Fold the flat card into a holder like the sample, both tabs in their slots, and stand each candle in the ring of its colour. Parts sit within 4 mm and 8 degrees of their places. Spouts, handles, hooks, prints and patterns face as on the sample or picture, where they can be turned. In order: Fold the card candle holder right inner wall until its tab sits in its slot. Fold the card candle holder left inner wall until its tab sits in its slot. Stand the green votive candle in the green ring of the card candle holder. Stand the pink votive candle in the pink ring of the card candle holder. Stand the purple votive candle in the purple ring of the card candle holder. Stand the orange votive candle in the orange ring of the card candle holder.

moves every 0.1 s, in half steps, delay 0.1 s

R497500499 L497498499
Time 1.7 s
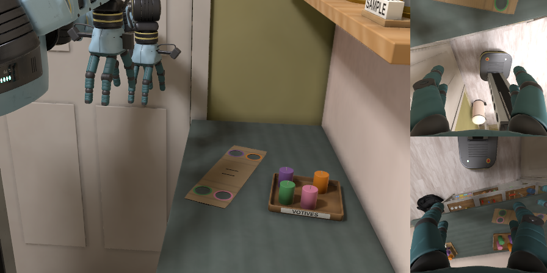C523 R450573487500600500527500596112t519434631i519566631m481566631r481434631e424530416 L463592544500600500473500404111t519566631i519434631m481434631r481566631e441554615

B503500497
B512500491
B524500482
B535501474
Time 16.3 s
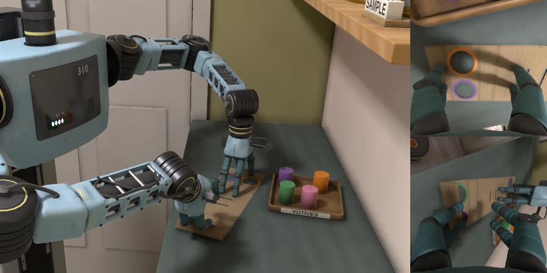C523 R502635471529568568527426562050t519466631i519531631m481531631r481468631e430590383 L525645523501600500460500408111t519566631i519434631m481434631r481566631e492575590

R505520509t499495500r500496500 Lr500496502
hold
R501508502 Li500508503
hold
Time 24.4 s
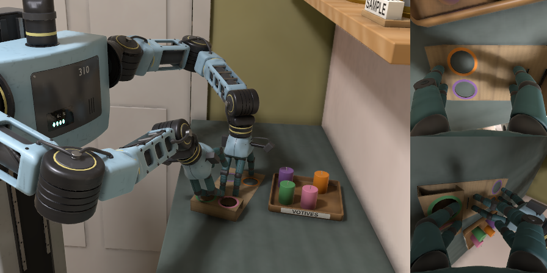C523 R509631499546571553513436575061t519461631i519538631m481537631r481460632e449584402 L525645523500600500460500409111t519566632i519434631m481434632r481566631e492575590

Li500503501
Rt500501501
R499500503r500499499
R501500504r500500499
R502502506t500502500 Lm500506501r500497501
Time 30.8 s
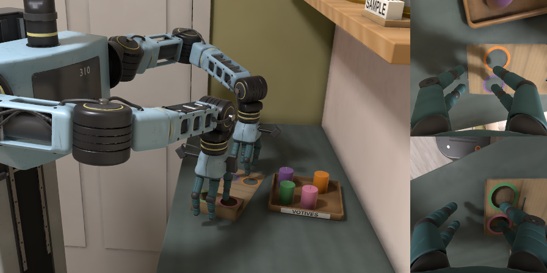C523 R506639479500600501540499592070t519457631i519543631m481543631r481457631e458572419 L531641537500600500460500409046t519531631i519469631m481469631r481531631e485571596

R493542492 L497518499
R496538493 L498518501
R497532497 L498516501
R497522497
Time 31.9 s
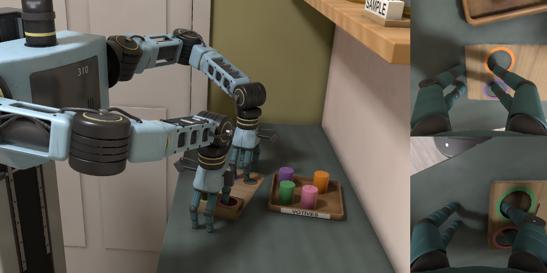C523 R505645478501600502540498592070t519457631i519543631m481543631r481457631e458575419 L531645537500600500460500408046t519531631i519469631m481469631r481531631e486571596

Ri500499501 Lt500488500i500512500m500512500r500488500
Lt500492500i500513500m500512500r500487500
Lt500498499i500503499m500503499r500498499
Lt500494497i500508497m500507497r500495497
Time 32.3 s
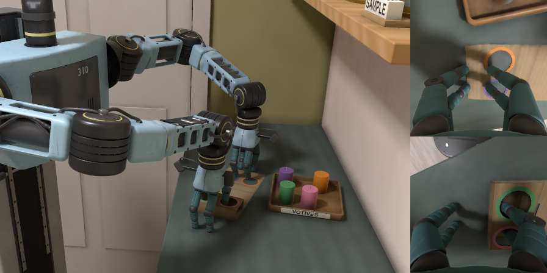C523 R505645478501600502540498592070t518457631i519543631m481543631r481457631e458575419 L531645537501600500460500408026t519521632i519478632m481479632r481519632e486571596

Rm500500501r500499501 Lt500491496i500512495m500512495r500490495
Lt500489496i500514495m500514495r500488495
L499502496508500498500
Ri500500501 L498500492522502491500
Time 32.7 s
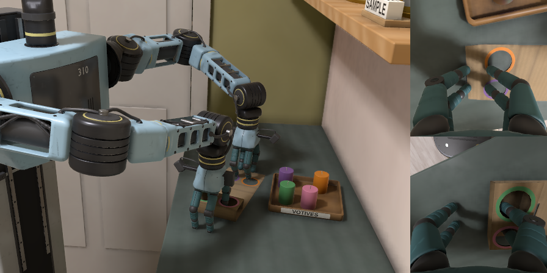C523 R505645478501600502540498592070t518457631i519543631m481543631r481457631e458575419 L531645537501600500460501408025t519520631i519478631m481479631r481519630e486572595

L497496490535500485500t499491497
L496494489543500482500
L496494487544500482500
L496496487546500479500e549526449
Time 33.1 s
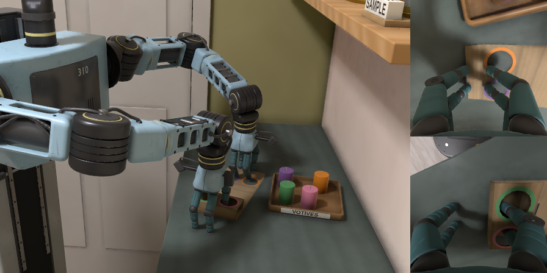C523 R505645478501600502540498592070t518457631i519543631m481543631r481457631e457575419 L530644536509598519461521410025t519519630i519478631m481479631r481518630e492576590

L496496489539500483500
Rr500499500
hold
hold
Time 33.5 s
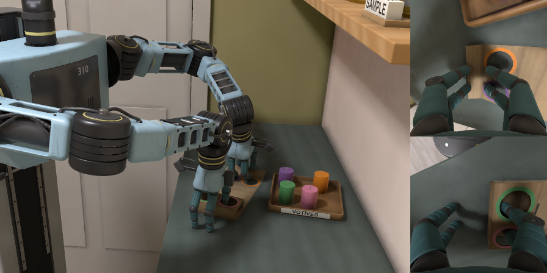C523 R505645478501600502540498592070t519457631i519543631m481543631r481457631e458575419 L530643535516591538464541416023t519518630i519479631m481479631r481518630e497578585

hold
Rm500501500
hold
hold
L502502499
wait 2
R497520497r500499501 L504496507487502506500
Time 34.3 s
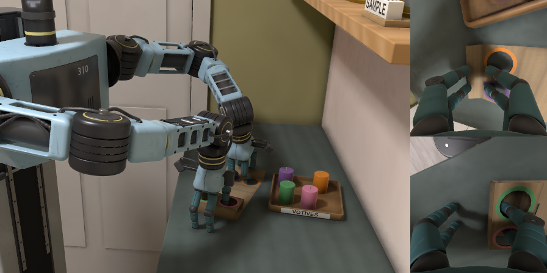C523 R505645478501600502540498592070t518457631i519543631m481543631r481457631e458575419 L530643535517591538464542417023t519518630i519479631m481479631r481518630e497578585

R497518497 L509492514471502514500t499499500i500507498m500506498r500496499
L509488520447502525500t499510501i500493500m500493500r500509501
L507488523427500534500t499518501i500484501m500483501r500518501
Ri500499500 L507488521408500542500t499519501i500482501m500481501r500519501
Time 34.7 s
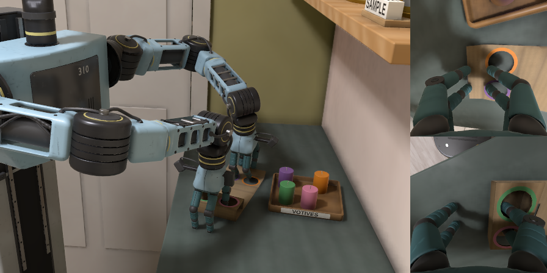C523 R505645478501600502540498592071t519457631i519544631m481544631r481457631e458575419 L531643537505599515460515410035t519527631i519475631m481475631r481525631e489573593

L510486518398498543500t500513500m500486500r500514500
L514482517394496544500t500505500
Rt501500500i500498500 L516480516398496541500
Rm500499500 L515480514408496536500t500499500
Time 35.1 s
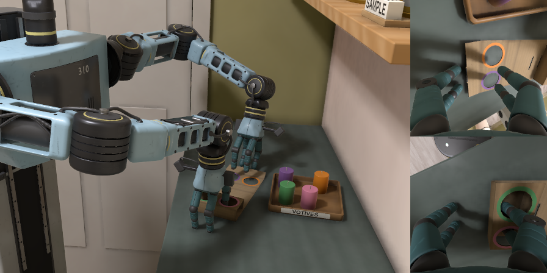C523 R505645478501600501540498592071t519457631i519544631m481544631r481457631e457574419 L531641539478588459465453419060t519539631i519463631m481462631r481538631e481568599

Rr500498500 L511484509421496529500
L506488498445498520500
Rm500499501 L499490490
R497516497i500498501 L495486483492500502500
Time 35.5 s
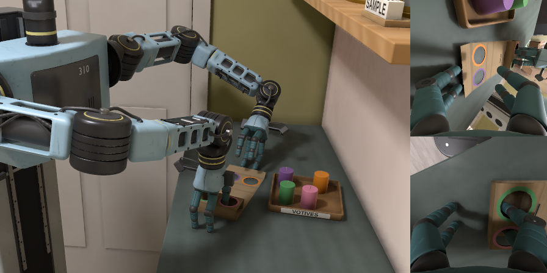C523 R505645478501600502540498592071t519457631i519544631m481543631r481457631e457574419 L532638539469565430474424441060t519538631i519462631m481462631r481539631e483570598

Rt500500501 L492482482508500498500
Ri500497501 L488478476517500493500i500502500m500501500
L486476471522500489500
L482480464522500489500i500504500m500503501
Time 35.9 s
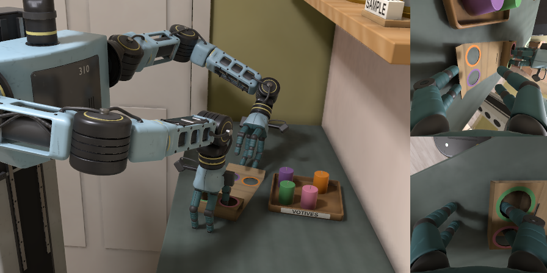C523 R505645478501600502540498592070t519456631i519543631m481543631r481456631e457574419 L531635536471570435471429436063t519538631i519459631m481460631r481539631e481568599

Rt500501500 L483486461518500492500
Rr500500501 L484496463506500498500i500505500
L486504469494500502500m500503500
L487510473485500507500
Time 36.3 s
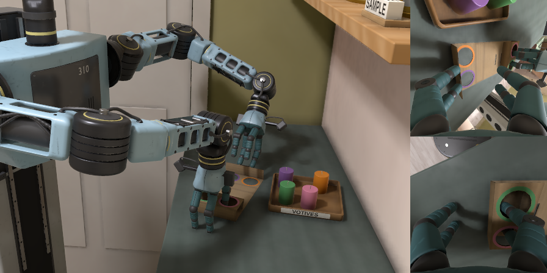C523 R505645478501600502540498592070t519457631i519543631m481543631r481456631e457574419 L529633531473575439470434432059t519538631i519463631m481462631r481539631e480568599

L488516475482500508500
Rr500501500 L491518478480500509500
L492520482482498508500m500499500
Rt499501500 L494520487i500500499
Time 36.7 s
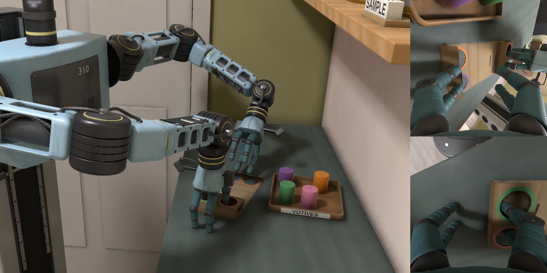C523 R505645478501600502540498592070t519457631i519543631m481543631r481456631e457574419 L527636527470567432473425439058t519538631i519464631m481464631r481539631e482569598

Rm500499500 L495520491m500498500
Li500498500
hold
Li500497501m500496501
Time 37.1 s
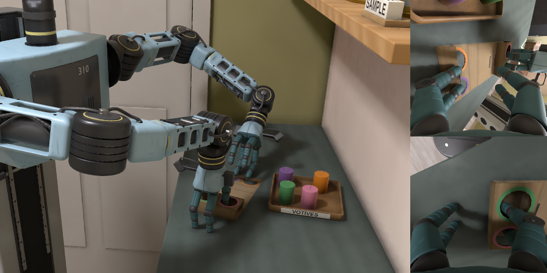C523 R505645478501600502540498592070t518457631i519543631m481543631r481456631e457575419 L527638526470565430474424440057t519538631i519465631m481465631r481539631e483570598

Li500496501m500495501
Rr500502500 Li500495501m500494501
Ri500497500 L498504494498502501500i500494501
Rt500501501 Lm500493500
Li500493501m500492500
hold
L499502496i500492501m500491500
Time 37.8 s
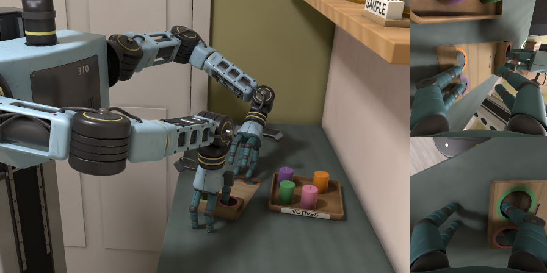C523 R505645478501600502540498592070t518457631i519543631m481543631r481457631e457575419 L527638526469565430474424441057t519538631i519465631m481465631r481539631e483570598

L499496498
Rt501501500 L501486504i500492501m500491500
L504472513i500492500m500491500
L515470527
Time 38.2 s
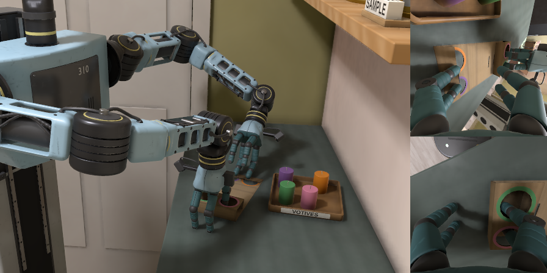C523 R505645478501600502540498592070t518457631i519544631m481544631r481457631e457575419 L527636527469565430474424441063t519538631i519459632m481458631r481539631e482570598

Rr500501501 L529480537m500499500
L535500537i500499500m500505500
Rt501500501i500496501 L536520528i500504500m500506500
Rm500498501 L526530515498500501500i500505500
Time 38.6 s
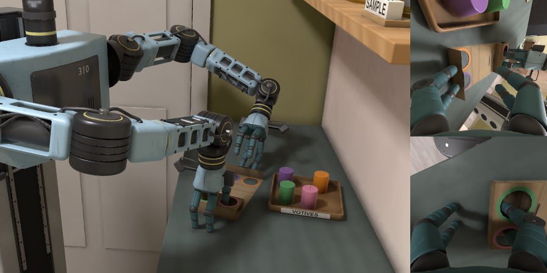C523 R505645478501600502540498592070t519457631i519543631m481543631r481457631e457574419 L532634533469564430474423441065t519538631i519457631m481459631r481539631e483570597

L513528500493498504500i500505500m500503500
Rm500498500 L501520491491498505500
Rr500501500 L493512485
L493506485498500501500
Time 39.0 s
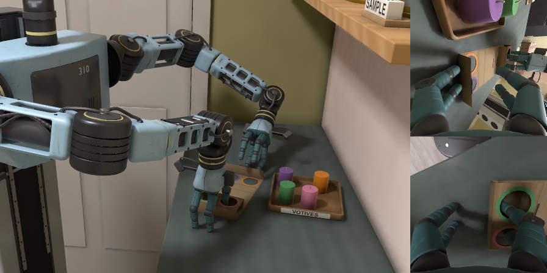C523 R505645478501600502540498592070t519457631i519543631m481543631r481457631e457574419 L534638532468560427476420444060t519538631i519462631m481462631r481539631e486573596

L491504484
Ri500496500 L493496483
L493484485
L493472485502500499500
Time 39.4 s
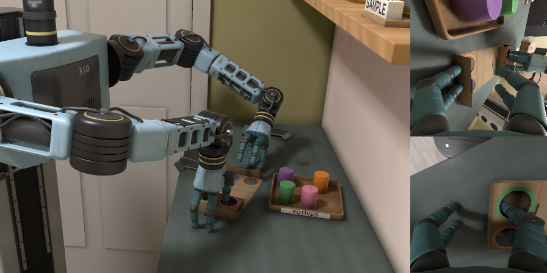C523 R505645478500600502540498592069t519457631i519542631m481542631r481457631e457575419 L533638531468561427476421444061t519538631i519461631m481461631r481539631e485572596

Rt500501500 L493464485507500496500
L488460476515500493500
Ri500498501m500500501 L483460468524502490500m500502501
L481462460526502490500m500503501
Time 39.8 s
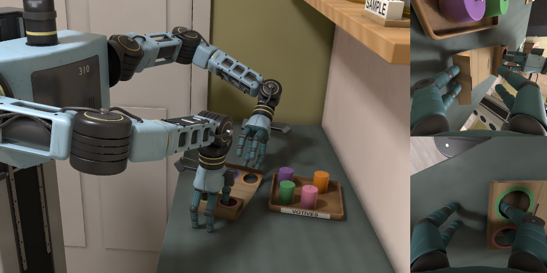C523 R505645478501600502540498592068t519457631i519541631m481541631r481457631e457574419 L531632528470568432473426438063t519538631i519459631m481459631r481539631e483570597

Ri500499501m500501501 L480466458520500491500i500504500
Ri500500501m500502501 L482470456507500496500i500506500m500506500
Rm500503501 L482472457498500501500m500506500
Ri500501501r500500501 L483476459487500506500i500505500m500505500
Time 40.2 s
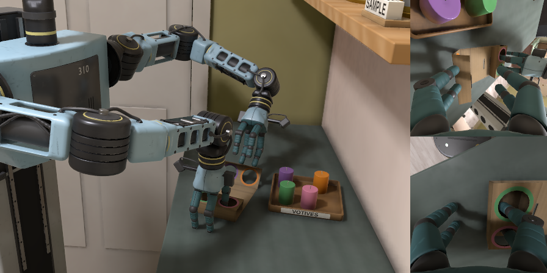C523 R505645478501600502540498592067t519458631i519541631m481541631r481458631e457575419 L529626522473574439470433432060t519538631i519462631m481462631r481539631e482568598

Ri500501500m500503500 L483482461478500509500m500504500
Rt500499500m500503500r500499500 L483490461475500512500
Ri500501500m500504500 L482500464476500512500m500501500
L485512465
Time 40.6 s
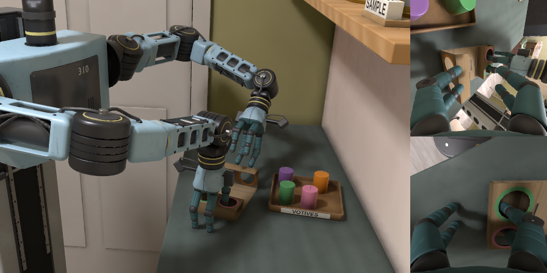C523 R505645478501600502540498592068t519458631i519541631m481541631r481458631e457574419 L526624515469564430474424441057t519538631i519465631m481465631r481539631e483569597

Ri500502500 L486524469496500501500i500499500m500498500
L490532474509500501500i500498500m500497500
Rm500505500 L496536482517500507500i500497500
Rt500498500i500503500r500498500 L503534491522500516500m500495500
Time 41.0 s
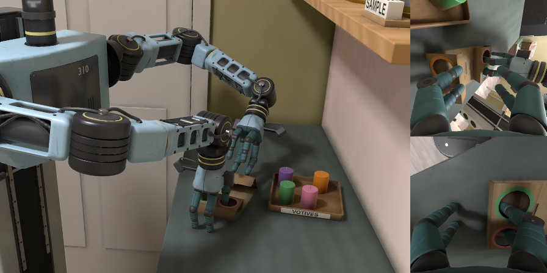C523 R505645478501600502540498592068t519458631i519542631m481542631r481458631e457575419 L524628510467565431476424440053t519538631i519468631m481466631r481539631e486571595

Rm500505500 L508528493525500526500i500492500e540520468
L508514491522500524500m500498500
L502498487i500498500
Rr500498501 L495488483
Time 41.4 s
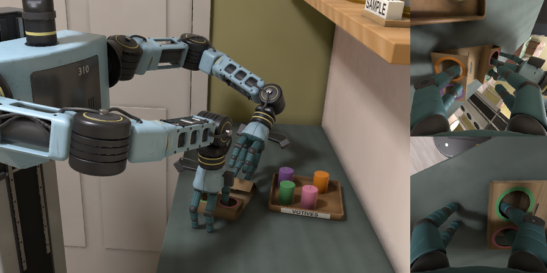C523 R505645478501600502540498592068t519458631i519542631m481542631r481458631e457575419 L525632509459568439485429431060t519538631i519461631m481462631r481539631e492574591

Ri500503501m500506500 L488484476504502501500
Ri500504501r500497501 L486488471506502500500
R497514499t500498501m500506500 L486492463509502503500i500502500
R497512499m500501500 L485498459512502505500
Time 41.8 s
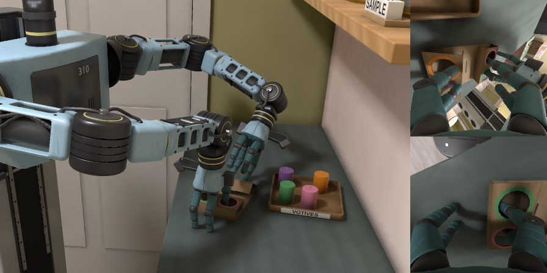C523 R505645478501600502540498592068t519457631i519541631m481547631r481457631e457575419 L523630505458570442485432428063t519538631i519459631m481461631r481539631e493575589

R497510497i500505501m500497500 L485502459513502506500i500504500
Ri500506500m500496500 L485506465510502505500i500505500
Rt500499500i500502500m500498500r500499500 L488506475i500505500
Rt500503500i500495500m500494501r500506500 L491504484i500505500
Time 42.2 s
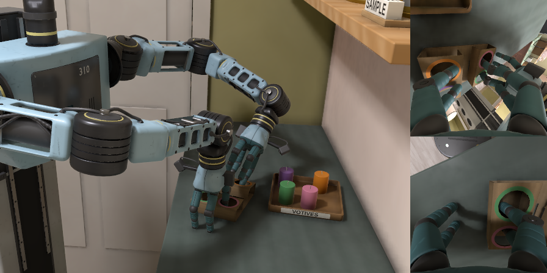C523 R505645478500600502540498592068t519457632i519542631m481544631r481458631e457574419 L521630499455572447487436424061t519538631i519461631m481461631r481539631e497576585

R497510499t500506499i500490499m500491500r500511499 L495502491i500505500
Ri500492500m500492500r500509500
Rt500504500i500495500m500494500r500505500
Rt500499500i500500501m500497500r500501500
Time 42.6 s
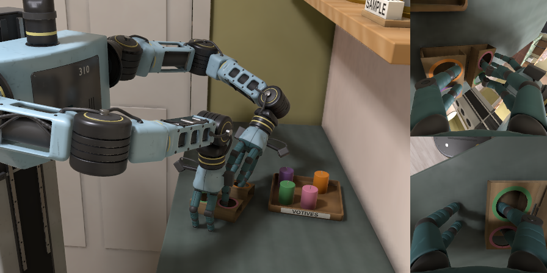C523 R505645478501600502540498592059t519462631i519537631m481540631r481462631e457574419 L520631498455572447487436424058t519538631i519464631m481462631r481539631e497576585

Ri500502500m500499500r500499500 Li500502501
Rt500497500i500503500m500500501r500498500 Li500501501
Rm500501500 L496502495
Rt500497500i500504500r500498500 L495504491
Rr500497500 L495508491i500501500
L496512495i500500499
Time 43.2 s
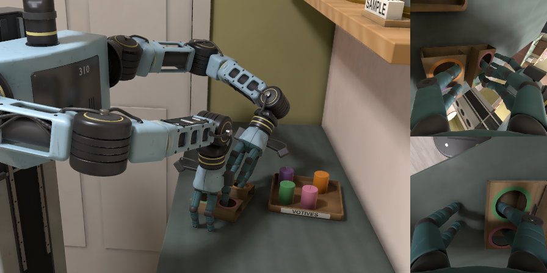C523 R505645478501600502540498592061t519461631i519538631m481540631r481461631e457574419 L520631498455572447487436424059t519538631i519463632m481462631r481539631e497577584

Rm500502500 L497514499
Ri500504501 L498514501
Li500499500
L499506498
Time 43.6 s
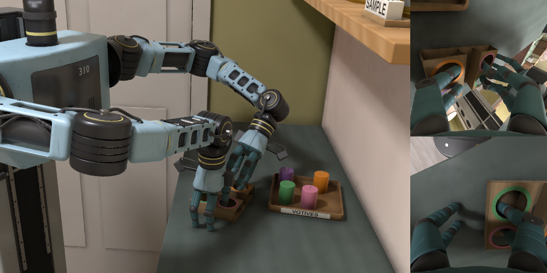C523 R505645478501600502540498592061t519460631i519538631m481540631r481460631e457575419 L520633498454572448487436424059t519538631i519463631m481465631r481539631e498577584

L499496496m500496501
L499486496m500494501
L499486498498500501500m500494501
Rt500498500
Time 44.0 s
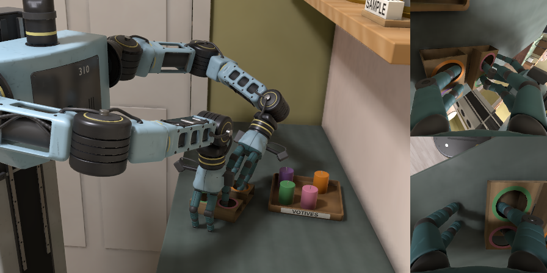C523 R505645478501600502540498592062t519460631i519538631m481541631r481460631e457575419 L520632497454572448487436424059t519538631i519462631m481462631r481539631e498577584

Lm500500499
Lm500501500
hold
Lm500501500
R497502499 L499484503t500498500i500504500m500504500r500496500
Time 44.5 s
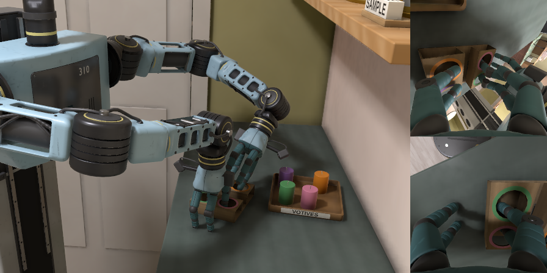C523 R505645478501600502540498592063t519459631i519538631m481541631r481460631e457575419 L520631498454571447487436424059t519538631i519462631m481462631r481539631e498577584

R497492499t500497500i500505500m500502500r500496500 L503460510t500491499i500513499m500513499r500487499
R497476497500502500500i500506500m500503500r500495500 L512440532t500497500i500506500m500505500r500494500
R493458498499504498500t500497500i500506500m500503500 L527436565t500489498i500514497m500515497r500485497
R491442497 L542446573504500494500t500503500i500494500m500496500r500505500
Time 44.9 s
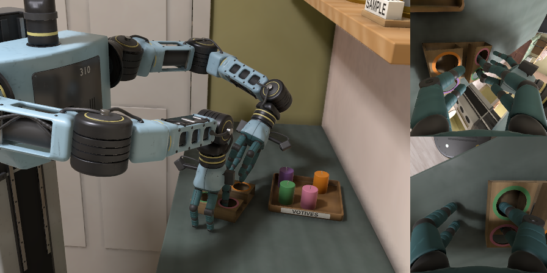C523 R505642478501600502541498591071t519456631i519543631m481543631r481457631e457573418 L522624502454572447487436424045t519532631i519471631m481470631r481530630e495574587

R493434498i500502500 L556466551513502488500
R493424485e498460486 L564484517522506478500i500491501e512498486
R488418464e490454468 L563494488529508472500e542496453
R481422435 L561498474534508468500e546492446
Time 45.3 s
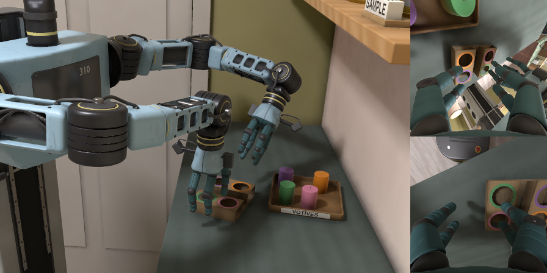C523 R504630476502600502541498591073t519455631i519545631m481544631r481456631e456567414 L533620509461580455479445419054t519535631i519465631m481466631r481535631e498573585

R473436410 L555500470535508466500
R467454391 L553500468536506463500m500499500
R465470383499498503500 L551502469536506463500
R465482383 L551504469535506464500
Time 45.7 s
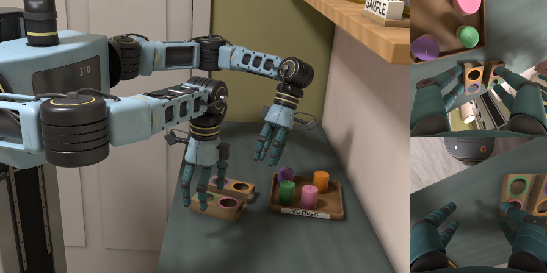C523 R500621459502600502541497591073t519455631i519545631m481544631r481456631e449562399 L543620504476594475467468411054t519535631i519465631m481465631r481536631e505571575

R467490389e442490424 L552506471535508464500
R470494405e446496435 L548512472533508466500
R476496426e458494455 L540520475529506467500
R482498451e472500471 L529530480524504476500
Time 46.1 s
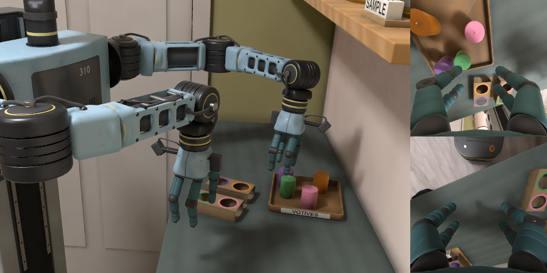C523 R495620443501600502541498591074t519455631i519545631m481544631r481456631e440561388 L551622500493600494460492409054t519535631i519465631m481465631r481536631e510570566

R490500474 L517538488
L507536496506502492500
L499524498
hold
